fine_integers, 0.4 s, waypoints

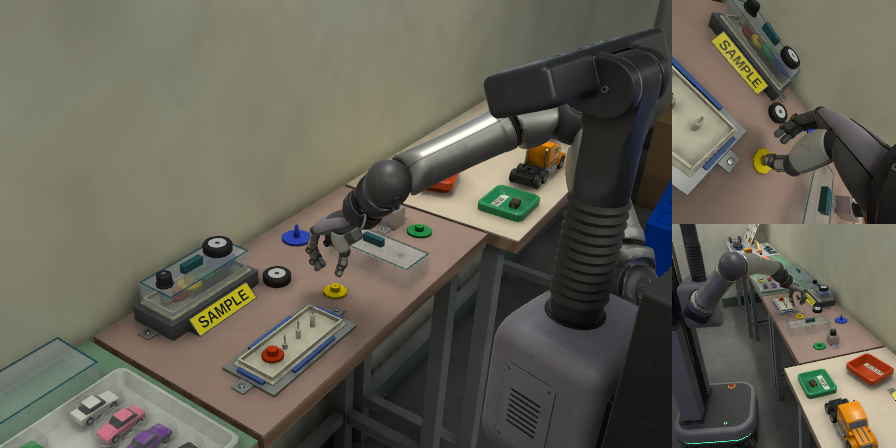R 480 8 66, 0 0 -100, 97 22 0, 25, tips 12 21 105, 20 58 105, 5 59 106, -8 34 55. Base. Camera -283 669 712, 65 -58 -49, -66 -75 1
47963,802,6648,-19566,-24539,8,2459,1244,2092,10472,2004,5772,10527,545,5851,10558,-840,3370,5535,0,0,0

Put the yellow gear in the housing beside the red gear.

48835,-1442,3829,-19713,-24465,35,2372,1254,2075,10473,2002,5763,10526,542,5858,10555,-840,3369,5546,-26,-28,-1
